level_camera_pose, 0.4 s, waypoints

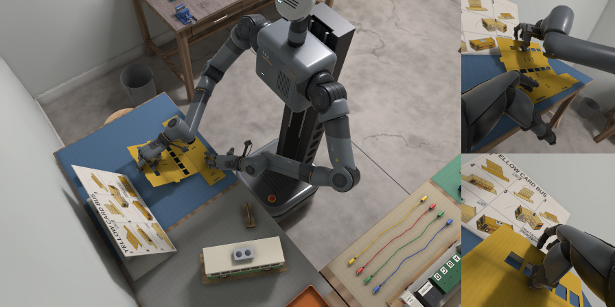R -381 1340 723, -41 85 -32, -68 -52 -51, 22, tips 17 20 108, 26 72 109, 6 45 63, -14 43 56. L -74 1391 825, -24 62 74, 96 3 29, 96, tips 17 13 122, 29 -106 123, 6 -107 125, -18 -106 122. Base. Camera 1430, -2 86 51, 100 2 0
R405835431459585468432448449022t500500500i500500500m500500500r500500500 L482848456476562574596503529096t500500500i500500500m500500500r500500500 B500500500

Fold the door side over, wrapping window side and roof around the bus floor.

R411823436441566454447425460007t501511496i499487494r500499500 L482850456478562575596499529096r500498500
